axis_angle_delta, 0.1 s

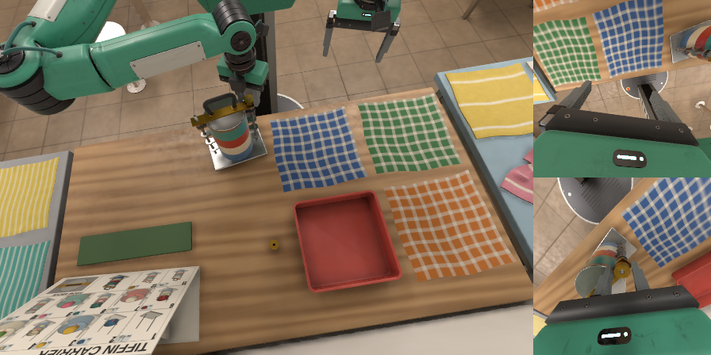R 376 -48 230, 0 0 -100, 49 87 0, 35. L 375 208 330, 0 -1 -100, -36 -93 1, 110. Base. Camera 816 -29 763, -36 -1 -93, 14 99 -6

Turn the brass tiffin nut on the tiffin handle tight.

right position: 0.0 0.0 0.0; rotation: 0.03 0.15 -0.99 0.1; gripper: 3.1
left position: 0.0 0.0 0.0
base: 0.0 0.0 0.0
